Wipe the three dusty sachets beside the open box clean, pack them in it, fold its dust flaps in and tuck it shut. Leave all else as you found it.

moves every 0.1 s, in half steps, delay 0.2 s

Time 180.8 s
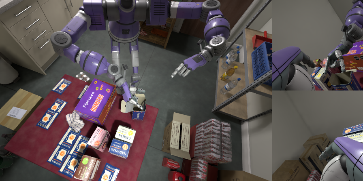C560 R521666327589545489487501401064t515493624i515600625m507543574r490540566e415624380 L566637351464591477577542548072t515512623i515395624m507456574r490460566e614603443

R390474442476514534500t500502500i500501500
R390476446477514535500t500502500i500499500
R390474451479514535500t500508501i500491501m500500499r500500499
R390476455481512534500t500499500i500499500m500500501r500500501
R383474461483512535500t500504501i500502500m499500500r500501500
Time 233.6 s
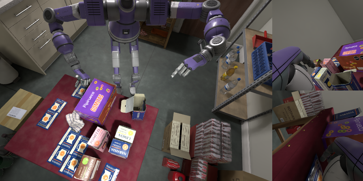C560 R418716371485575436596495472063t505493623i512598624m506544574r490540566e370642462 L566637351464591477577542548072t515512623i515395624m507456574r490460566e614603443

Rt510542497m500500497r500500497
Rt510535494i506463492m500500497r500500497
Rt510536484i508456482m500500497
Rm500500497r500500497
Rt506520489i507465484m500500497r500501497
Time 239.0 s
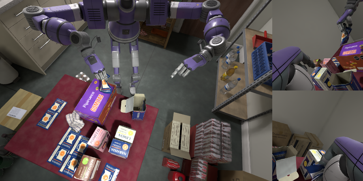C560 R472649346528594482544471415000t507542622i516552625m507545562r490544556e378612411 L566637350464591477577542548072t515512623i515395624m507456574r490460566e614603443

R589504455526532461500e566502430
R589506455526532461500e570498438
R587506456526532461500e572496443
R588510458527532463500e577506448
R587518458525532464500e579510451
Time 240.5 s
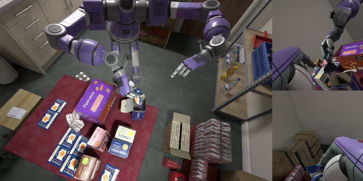C560 R515652326574567491485503401000t508540622i518552625m507545563r490543556e413614381 L566637350464591477577542548072t515512623i515395624m507456574r490460566e614603443

hold
hold
hold
hold
hold
hold
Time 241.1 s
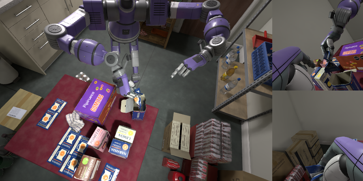C560 R515652326574567491485503401000t508540623i517552625m507545563r490543557e413614381 L566637351464591477577542548072t515512623i515395624m507456574r490460566e614603443

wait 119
R501508502510506497500
R502516504522512496500
R503522505526514494500
R503524505526514494500
R503534505520512495500e509504496
R504540503513508498500e509502496
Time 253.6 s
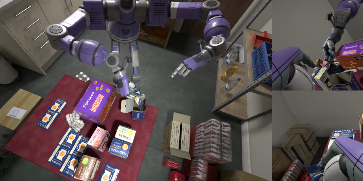C560 R516656327576565495478517404000t508540623i517552625m507545563r490543557e414614380 L566637350464591477577542548072t515512623i515395624m507456574r490460566e614603443

R500546500506504499500e507510497
R500546500
R502548499
R504546500e504548498
R507534501e501572502
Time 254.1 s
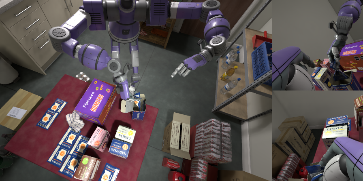C560 R516666328577564496474526407000t507540623i517552625m507545563r490543557e417616379 L566637351464591477577542548072t515512623i515395624m507456574r490460566e614603443

R504524500e502562504
hold
hold
R501500502
hold
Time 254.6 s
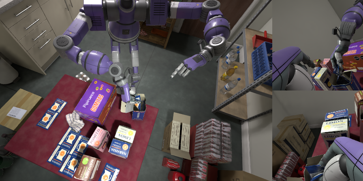C560 R517673327576564496474526407000t507540623i517552625m507545563r490543557e417628379 L566637350464591477577542548072t515512623i515395624m507456574r490460566e614603443

hold
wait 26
Rt508502500i501495498m500500501
Rt507490502i499509501m500499505r500498503
Rt507475502i498526501m500499508r500497507
Rt505470501i498530500m500500507r500499507
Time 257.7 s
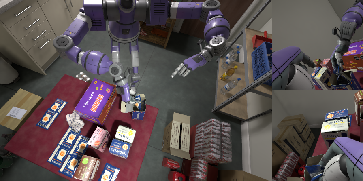C560 R517673328577564496474526407000t508540623i517552625m507545563r490543557e417628379 L566637351464591477577542548072t515512623i515395624m507456574r490460566e614603443

Rt502474499i499528498m500500506r500499506
Rt502482498i500519497m500500504
Rt501495500i500509499
Rt500502500i500499500r500500501
R500492500498500501500t499499501i500501501
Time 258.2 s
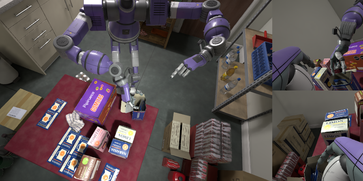C560 R517673328577564496474526407048t516504624i515590624m507544573r490540565e417628379 L566637351464591477577542548072t515512623i515395624m507456574r490460566e614603443

R498474501491500500500t499491500i500507501e499478498
R499458503487500500500t500487500i500511500e495458498
R501452502487500500500i500508500e499452498
R500460500489500501500e500462500
Re498478501
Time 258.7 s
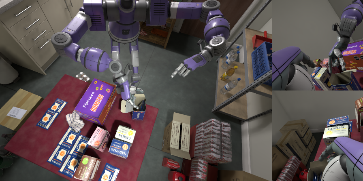C560 R517667328577564492474520406061t515496624i515598625m507544574r490540566e416624379 L566637351464591477577542548072t515512623i515395624m507456574r490460566e614603443

R498498501
R500500500
hold
hold
hold
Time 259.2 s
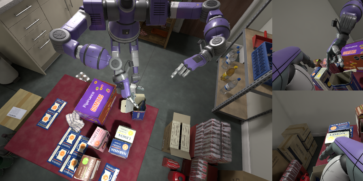C560 R517663328576564490474516405064t515493624i515600625m507544574r490540566e416619379 L566637351464591477577542548072t515512623i515395624m507456574r490460566e614603443

R502500499
hold
hold
R501500502
hold
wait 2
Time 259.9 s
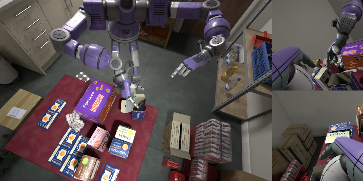C560 R517663328576564490474516405064t515493624i515600625m507544574r490540566e417619379 L566637351464591477577542548072t515512623i515395624m507456574r490460566e614603443

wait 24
R500470500
R500442500
R500428500
R500436500
R500460500
hold
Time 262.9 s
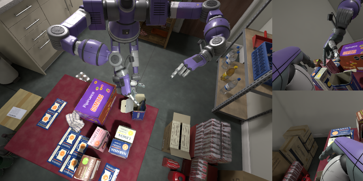C560 R517653328576564490474516405064t515493624i515600625m507544574r490540566e416613380 L566637351464591477577542548072t515512623i515395624m507456574r490460566e614603443

R500498500
hold
hold
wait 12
R496500497
R484498494497500504500
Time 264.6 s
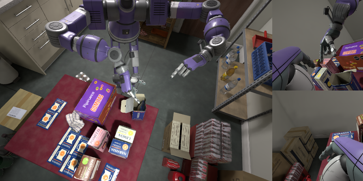C560 R517648328576564490474516405064t515493624i515600625m507544574r490540566e416609380 L566637351464591477577542548072t515512623i515395624m507456574r490460566e614603443

R463494487495502509500
R435490480492504515500
R410486474493506521500
R384482471492508526500e445460538
R363476473491510528500e436452551
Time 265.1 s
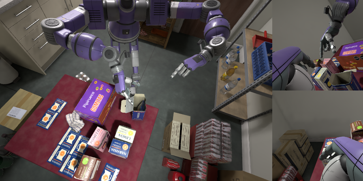C560 R507647325571569485471510405064t515493624i515600625m507544574r490540566e412607382 L566637350464591477577542548072t515512623i515395624m507456574r490460566e614603443

R342474480492510530500e425456565
R331474495498510528500e421466576
R326476508501512526500e419476585
R327482523504510522500e421490594
R337492539508508516500e424510596
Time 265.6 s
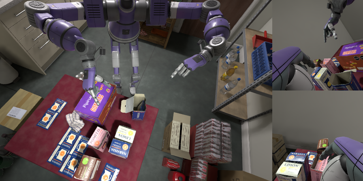C560 R467641320550583476462497408064t515493624i515600625m507544574r490540566e394597397 L566637350464591477577542548072t515512623i515395624m507456574r490460566e614603443

R359504552511502508500e430528598
R388516563512496503500e440544591
R415528568513490496500e447562588
R446536568512484492500e461574572
R478538561509480487500e472584558
